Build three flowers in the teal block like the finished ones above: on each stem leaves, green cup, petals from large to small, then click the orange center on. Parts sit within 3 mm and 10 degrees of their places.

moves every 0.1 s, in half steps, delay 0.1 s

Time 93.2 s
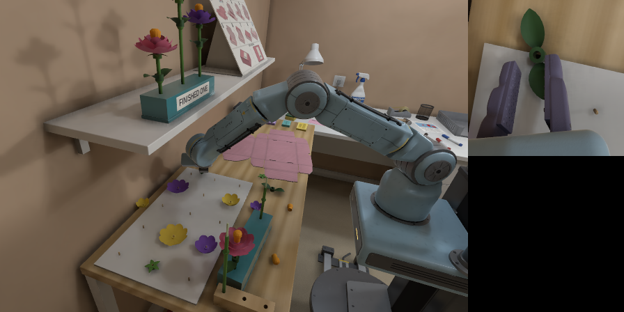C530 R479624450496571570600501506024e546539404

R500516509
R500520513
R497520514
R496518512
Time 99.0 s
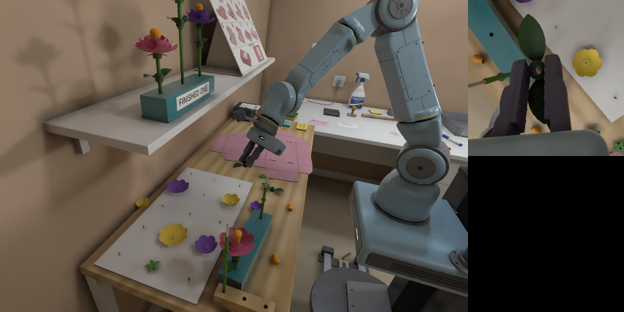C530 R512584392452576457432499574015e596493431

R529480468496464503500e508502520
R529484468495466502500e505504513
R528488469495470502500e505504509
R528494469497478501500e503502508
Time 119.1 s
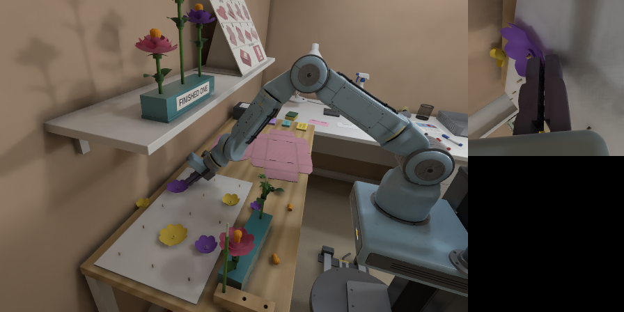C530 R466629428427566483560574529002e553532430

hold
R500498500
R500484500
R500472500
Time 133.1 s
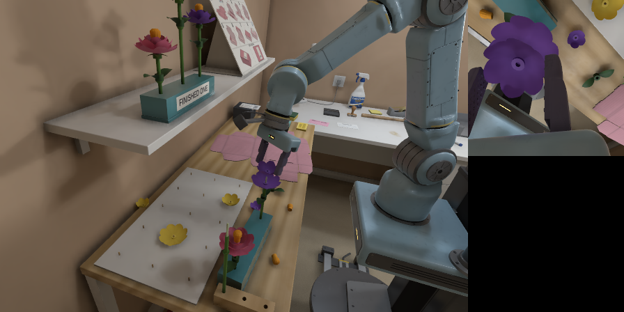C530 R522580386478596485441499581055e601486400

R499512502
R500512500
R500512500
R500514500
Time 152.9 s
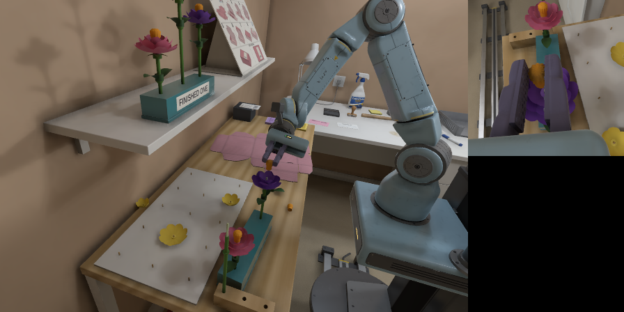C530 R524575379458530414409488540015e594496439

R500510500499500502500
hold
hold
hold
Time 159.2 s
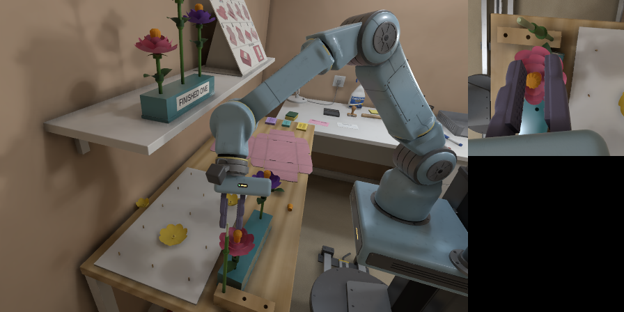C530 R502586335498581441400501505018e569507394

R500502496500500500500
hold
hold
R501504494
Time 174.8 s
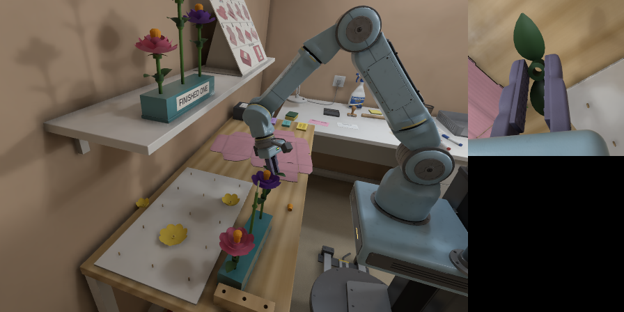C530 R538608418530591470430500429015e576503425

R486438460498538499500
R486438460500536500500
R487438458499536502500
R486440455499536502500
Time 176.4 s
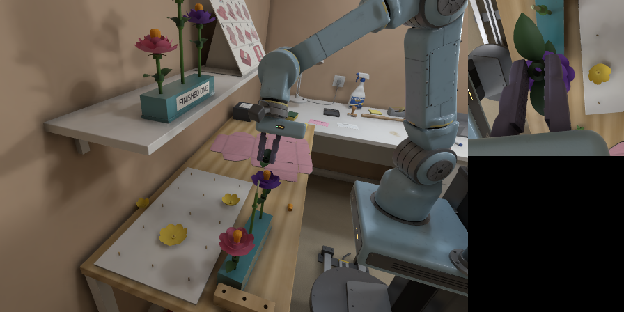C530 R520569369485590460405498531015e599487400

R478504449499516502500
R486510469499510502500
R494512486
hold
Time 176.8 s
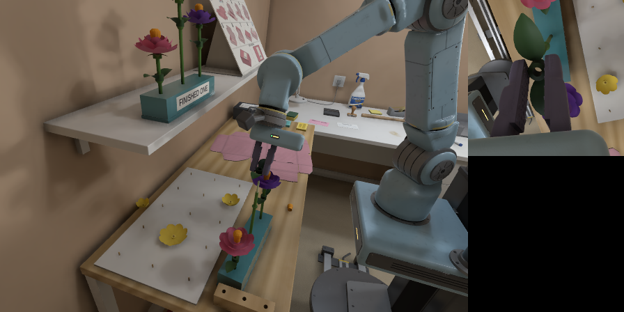C530 R516570360481590461409498541015e597488395

hold
hold
hold
hold
R503508499502500501500
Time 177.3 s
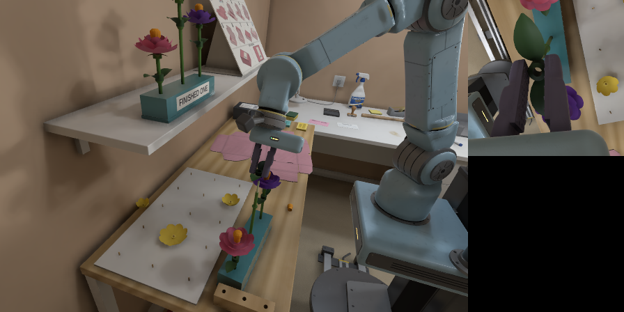C530 R516571360481590461409498541015e596488394

R503514499503502504500
R501516498
R500518500500500500500
R500522500
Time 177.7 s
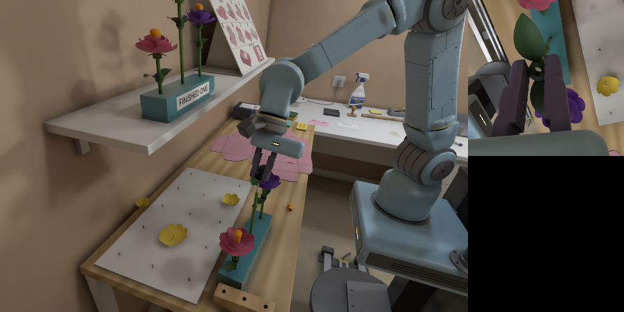C530 R516573359479590463409496542015e596488394

R500522500
R500518500
R500514500
R500508500
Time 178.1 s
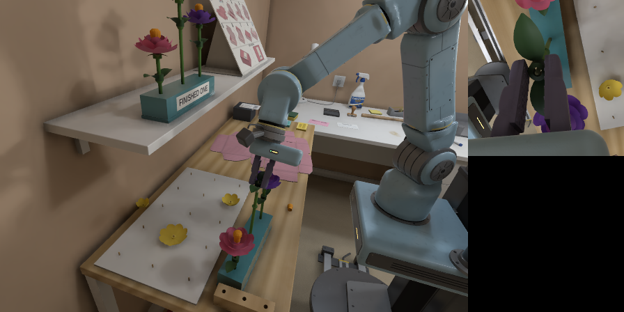C530 R516578359479590462409497542015e594489394

hold
hold
hold
R499502502506500496500
R499506502514500494500
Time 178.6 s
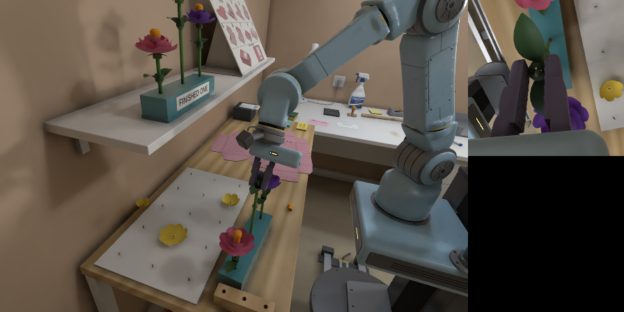C530 R516578359479590462409497542015e594490394

R499506497518500491500
R499506497518500491500
R499508497514500494500
R499508497508500497500e492506494
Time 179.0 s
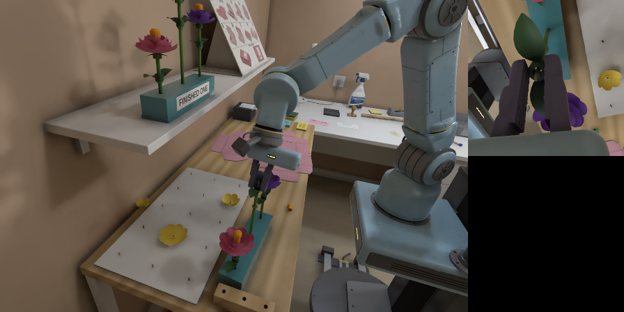C530 R516580359485595473409497541015e592491389

R498508499
R497508501
R499506497
R501506498
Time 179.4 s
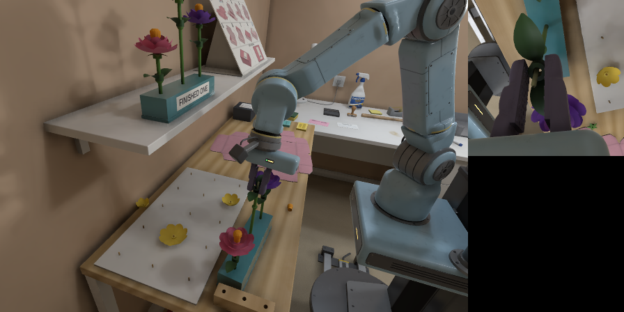C530 R515581359486596477409497541015e591492388

R502504501492500503500
R501502503483500507500
R502502505482500509500
R501502503483500507500
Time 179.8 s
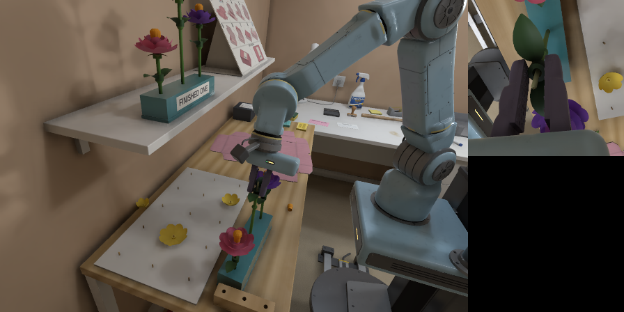C530 R516582359484594471409497542015e591492391

hold
R501500503496500503500
hold
hold
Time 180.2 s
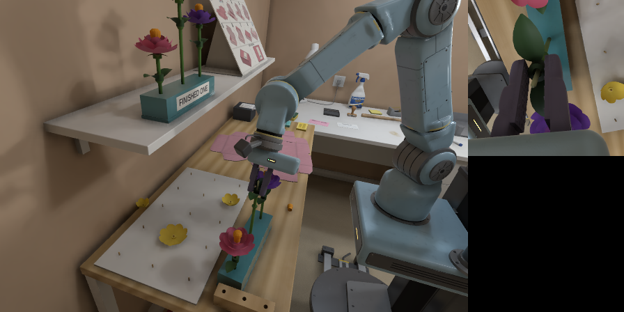C530 R516583360480591464409497542015e591491394

hold
hold
R495512502497500496500
R492522503496500494500
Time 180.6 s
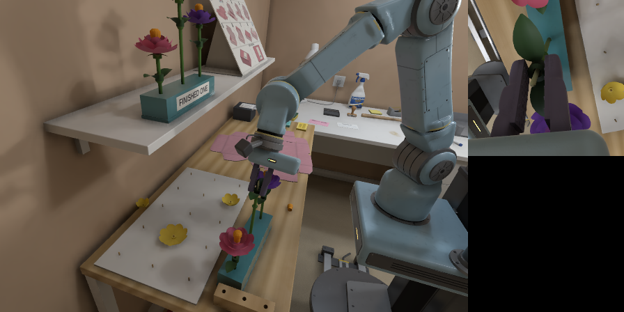C530 R516583360480591463409497542015e591491394

R492528503
R497524501498500499500
R500524500
R499524502
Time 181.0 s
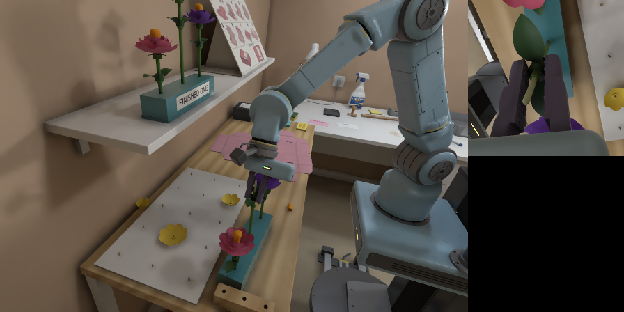C530 R514588360482591462409500542015e587493395

R500518500
R500510500
hold
hold
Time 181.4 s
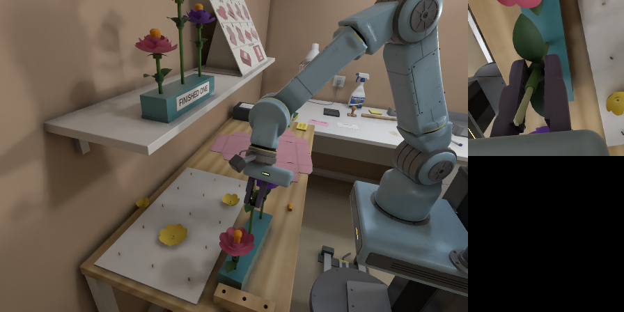C530 R514592360482591462409500542016e585495395

R500500500500500500509
hold
hold
hold
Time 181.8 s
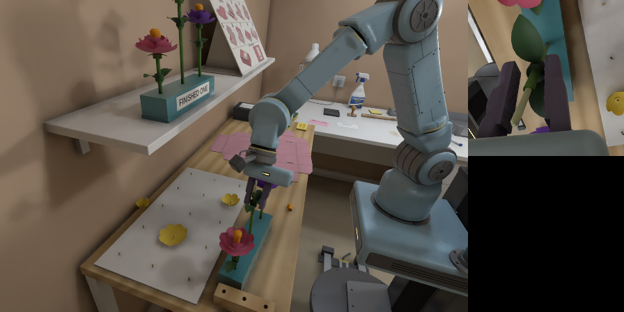C530 R514592360482591462409500542025e585495395

hold
R498494504
R497484510
R500472513
R505464518
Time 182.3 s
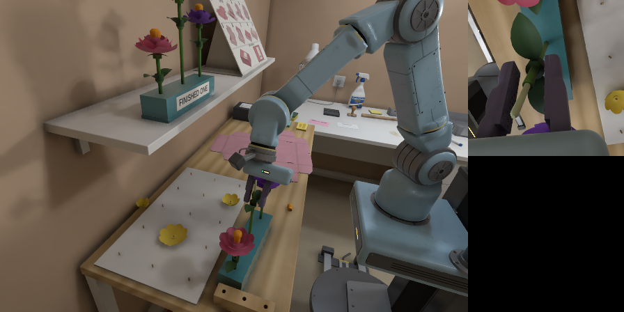C530 R514590361482591462409500542025e585494395

R511454528
R515446541500498500520
R520454559497498501500
R524470574495496502500
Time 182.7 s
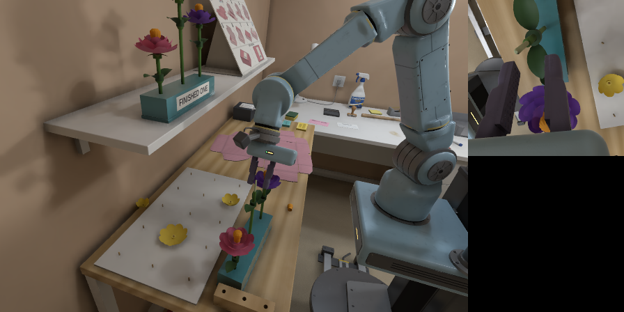C530 R516580367482591462409500541025e592490398

R525492586493494501500
R525512595492492503500
R523530594492492503500
R520540590492494503500
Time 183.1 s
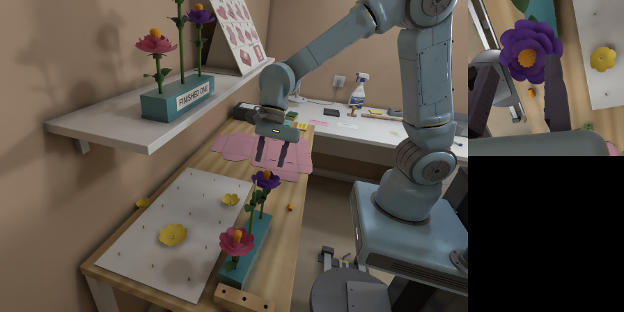C530 R522578386482588456407500537045e598487407

R517548587492494503500
R516554586492496503500
R515558583490502502500
R511560581489506504500
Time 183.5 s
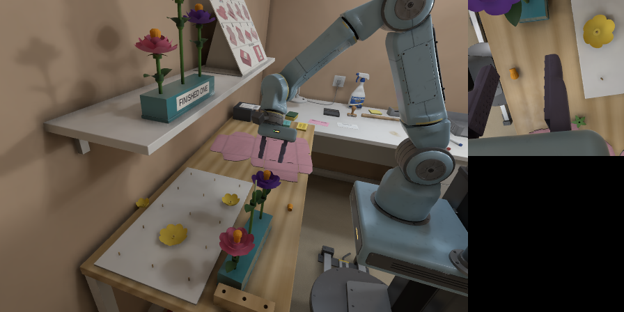C530 R526588405482585450406500534045e594490418

R510560579489510504500
R511562581489514504500
R510560583488518505500
R512556584488520505500
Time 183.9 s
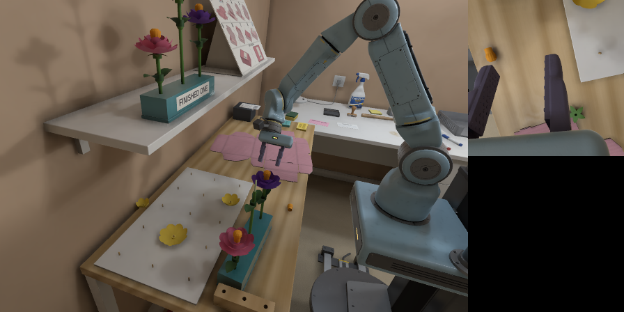C530 R528601423476580444409501540045e587497432

R514556585490520506500
R513554582490518506500
R513552578491516505500
R512550571494514504500
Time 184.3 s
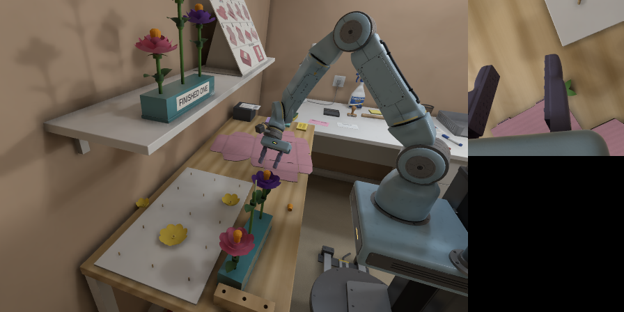C530 R530613441464573442415500553045e585507449

R510544556496510503500
R506536541497506501500
R501528525
R499518511
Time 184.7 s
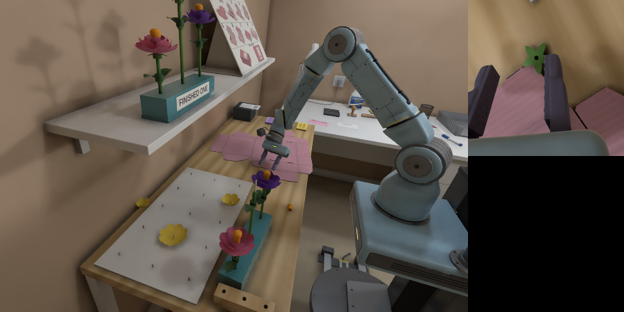C530 R533623454458570442420501560045e585516460

R499508502
hold
hold
R498508495
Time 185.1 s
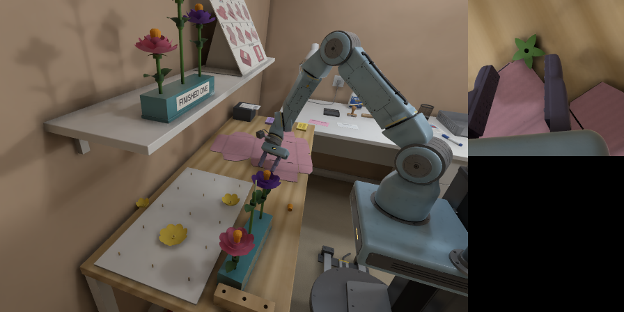C530 R532625455458570443420501560045e584518462

R494516490499500502500
R493520488
R495520488
R495518488
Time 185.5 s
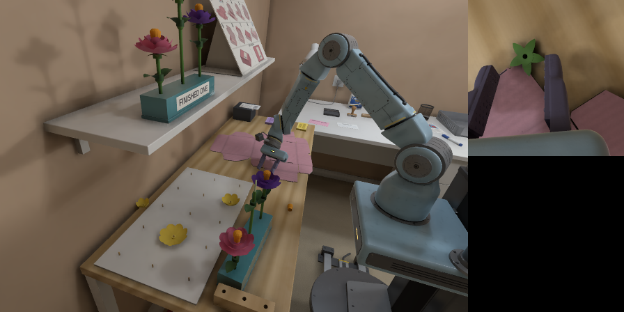C530 R531628454457570442420501560045e582520463

R495514491
R498508495
R502504496
hold
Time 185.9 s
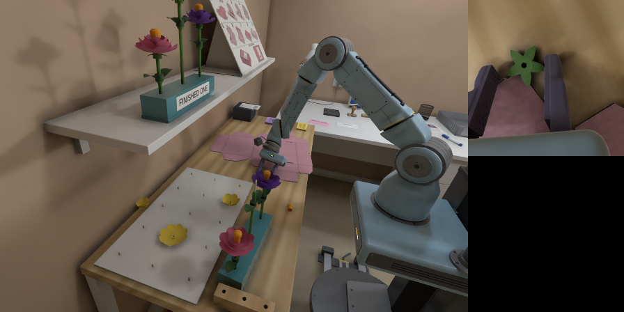C530 R530631452457570442420501560045e581522464

hold
R500500500500500500488
hold
hold
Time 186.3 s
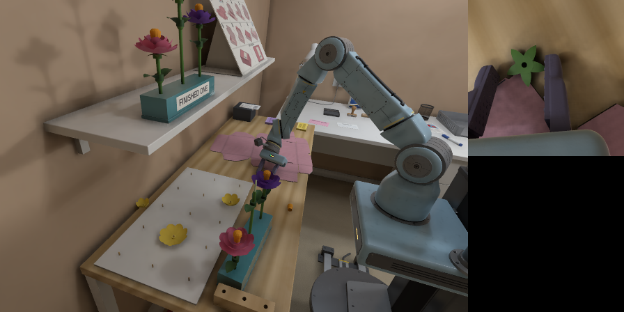C530 R531631451457570442420501560044e581522464

hold
R500498500
R500486500500500500495
R500474500
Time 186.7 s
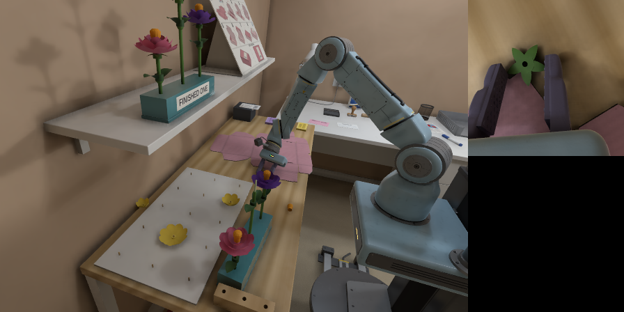C530 R531631451457570442420501560036e581522464

R500480500
R500492500
hold
hold
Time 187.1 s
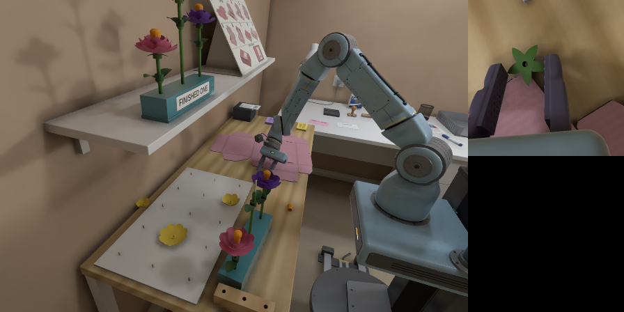C530 R531628451457570442420501560036e582519462

R499490497
R498480495
R499464484
R500448473503504499500
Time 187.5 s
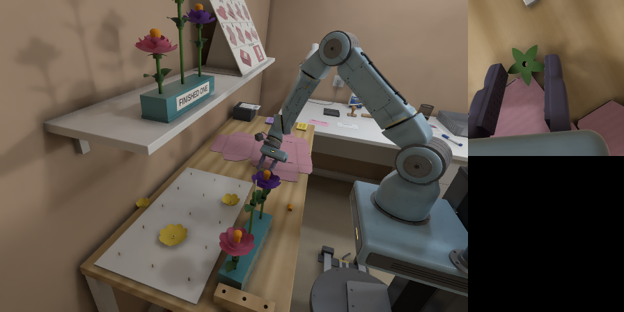C530 R531625451457570442420501560036e583517461

R500434455503510499500
R499426444501518498500e535432437
R497426438502522496500e540432428
R497426434504526497500
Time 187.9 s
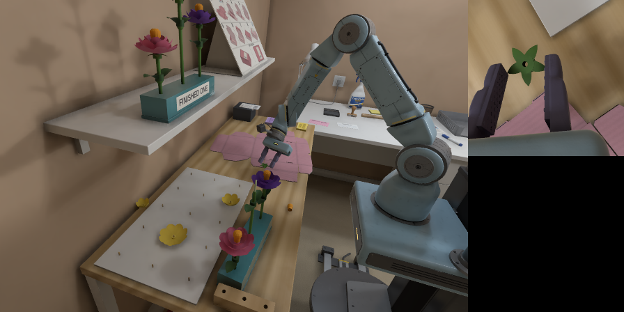C530 R531612442454571447425501566036e588505450

R495430428504526497500
R496432427502526496500
R494434426502526496500
R493434423501528498500
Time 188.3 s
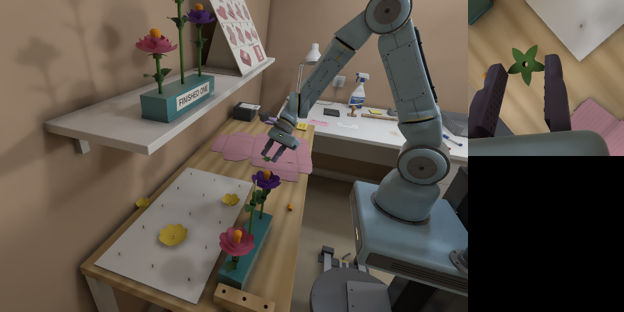C530 R530597427447573458439501579036e598491431

R491438420501528498500
R489442419500528500500
R486446415499528502500
R484450414499528502500
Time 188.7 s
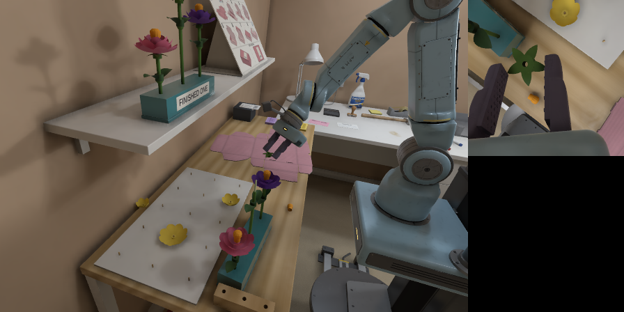C530 R528583409440575471457501590036e610483414

R483456418501526503500
R483464427500522504500
R486474446499516502500
R492484467499510502500
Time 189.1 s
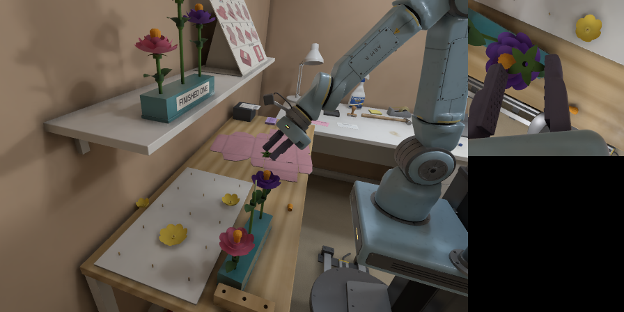C530 R525574391434573483476501597036e617481405

R494488477499508502500
R494490477499508502500e503500475
R494492481501506503500e505500471
R495490479501506503500e504500473
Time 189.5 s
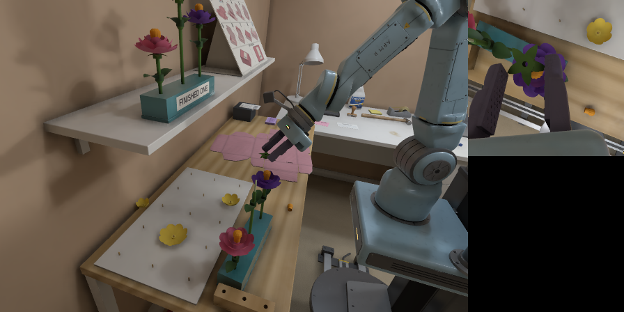C530 R523571385433573487483501599036e618481402

R495488479501506503500e505498476
R495490479502506501500e502500479
R493490474500510500500e501500476
R492486467499512502500e501502476
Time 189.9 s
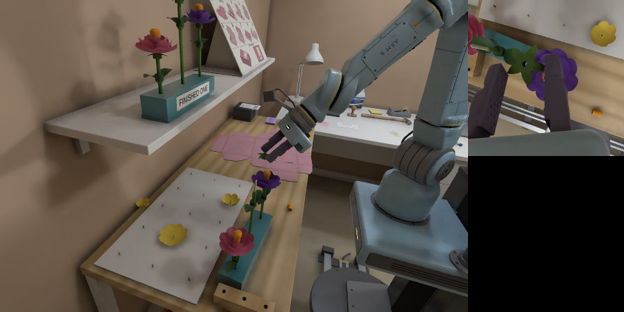C530 R522569381431572491487501599036e619481397

R492484462501512503500
R491486464501512503500
R488492456499512502500
R487500449499514502500
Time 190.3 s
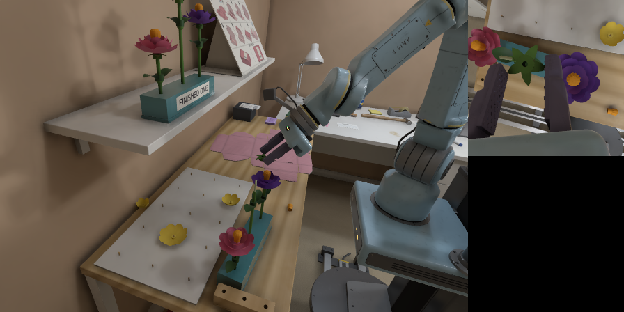C530 R520566374430571497497501600036e619481392

R488512461501512503500
R493522474
R496522489500502500500
R499514497
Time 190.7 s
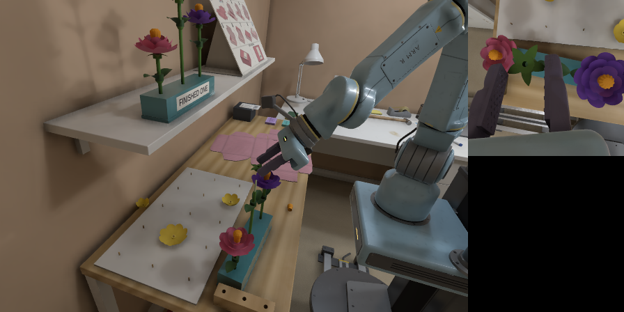C530 R518568365429570503504501600036e615483385

R500508500
hold
hold
hold
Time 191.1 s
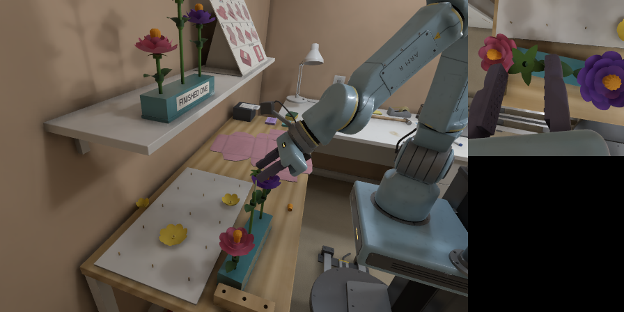C530 R518571365429571503505501600036e614484383

R500504500
R500510500499500502500
R500514500
R500512500
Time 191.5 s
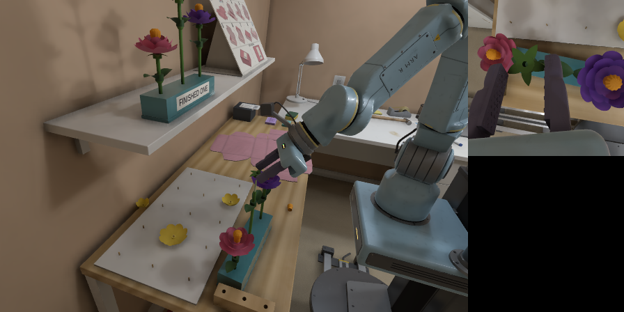C530 R518572365429570503505501600036e614484382

R500510500
R500512500
R499520502
R499526502
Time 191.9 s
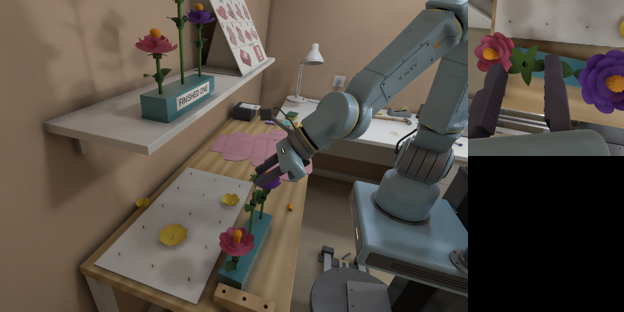C530 R518574365429570502505501600036e613485380

R500526500
R502526501
R500520500
R500510500
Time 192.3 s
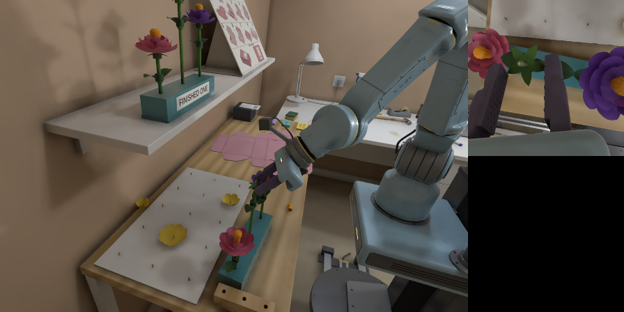C530 R518580365429570503505501600036e609487378

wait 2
R500500500
hold
R500500500500500500510
hold
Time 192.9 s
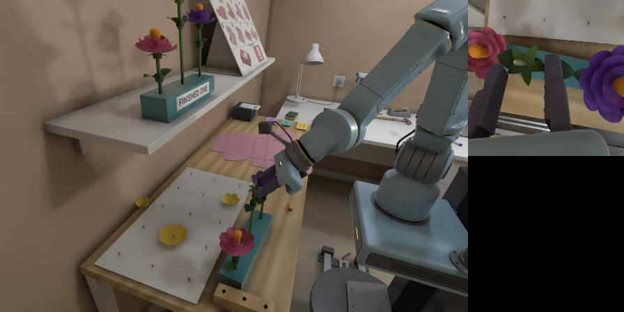C530 R518581365429570503505501600036e608487378

hold
hold
hold
hold
hold
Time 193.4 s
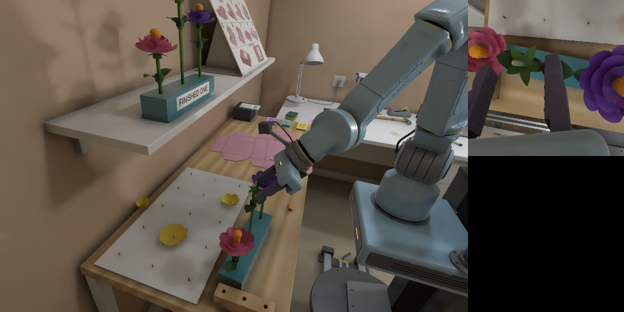C530 R518581365429570503505501600046e608487378

R505496503
R513490506
R520482505
R523478503
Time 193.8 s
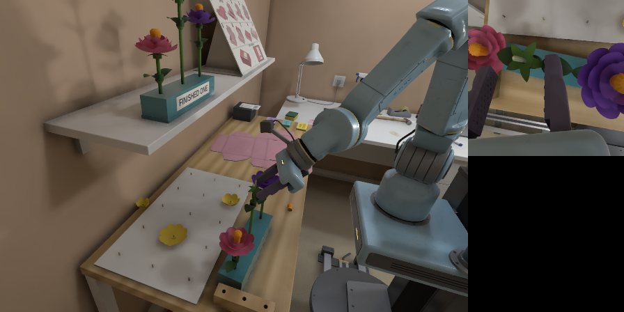C530 R519580366429570503505501600046e610486379

R529472501498502499500
R530468506
R527470518495504497500
R517478533491506496468
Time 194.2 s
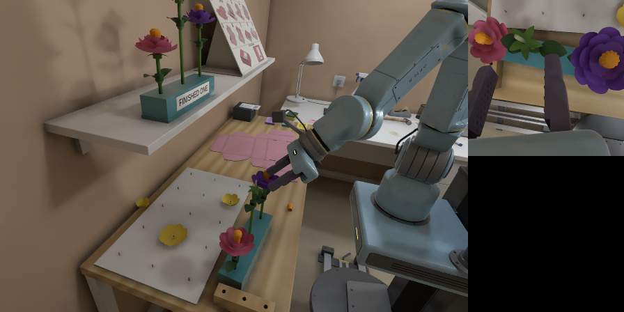C530 R525574366429570502506502600046e618483384

R502492550485510495500
R486504560481514493500
R481512553483514494500
R480514537488510496500
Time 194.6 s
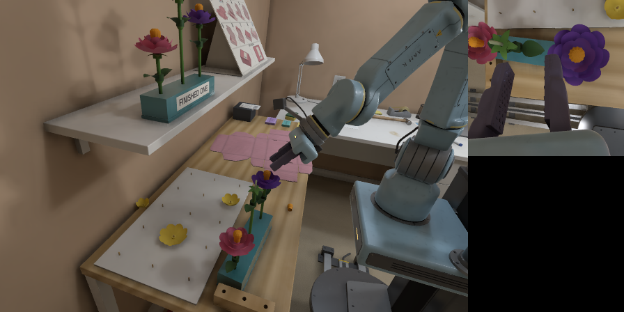C530 R526572376432573500513512598023e620481391

R481514529490508497500
R480512530490508497500
R482514531488508496500
R470526539482512496500e454510511
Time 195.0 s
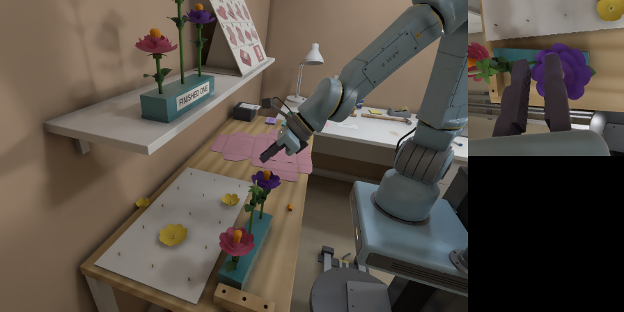C530 R522575384434575498520520596014e616482390

R451540549476516495500e432518511
R437552551471514495500
R433560541469510496500
R429568527468506497500
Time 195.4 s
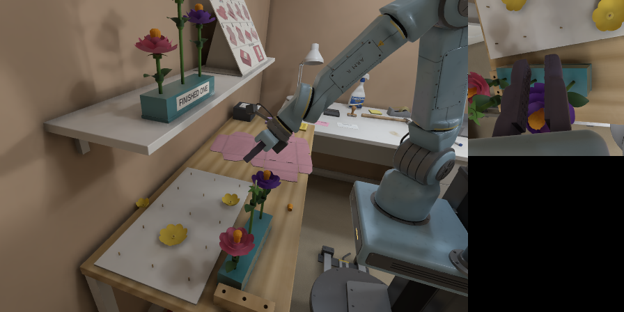C530 R512583393436576492531535588014e602487392

R428572511470500498500
R428574496470492498500
R431576486468488497500
R434576476470484498500
